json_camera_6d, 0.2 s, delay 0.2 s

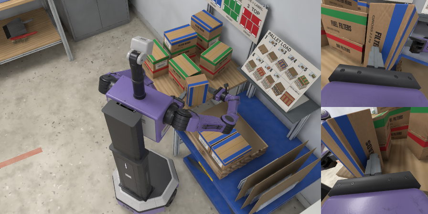R 331 -129 2081, -76 -42 50, 65 -56 52, 0. L 169 -93 2062, 57 -67 48, 82 45 -35, 0. Base. Camera 1705, -2 -60 -80
{"right": {"position": [0.331, -0.129, 2.081], "rotation": [-0.062, -0.714, -0.697, 0.646, -0.561, 0.518], "gripper": 0.000}, "left": {"position": [0.169, -0.093, 2.062], "rotation": [-0.016, -0.595, -0.803, 0.821, 0.450, -0.350], "gripper": 0.000}, "base": [0.000, 0.000, 0.000]}

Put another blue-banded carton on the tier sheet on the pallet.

{"right": {"position": [0.322, -0.127, 2.080], "rotation": [-0.057, -0.711, -0.701, 0.629, -0.571, 0.527], "gripper": 0.005}, "left": {"position": [0.180, -0.095, 2.064], "rotation": [-0.010, -0.597, -0.802, 0.812, 0.463, -0.355], "gripper": 0.000}, "base": [0.000, 0.000, 0.000]}
